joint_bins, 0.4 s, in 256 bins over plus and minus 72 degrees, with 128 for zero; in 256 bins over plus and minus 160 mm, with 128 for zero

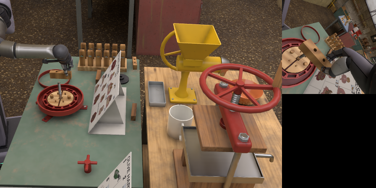R joints 104 95 77 81 -54 -85 -89, 381 -443 259, 6 -1 -100, 29 96 1, 21, tips 13 23 104, 20 57 105, 6 56 105, -8 36 48. Torso joints 828. Base. Camera 300 -1901 1225, 25 76 -60, 96 -27 6

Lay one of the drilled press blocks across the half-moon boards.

116 122 105 123 141 153 104 19 128 128 128 128 128 128 128 128 128 128 128 128 128 128 128 128
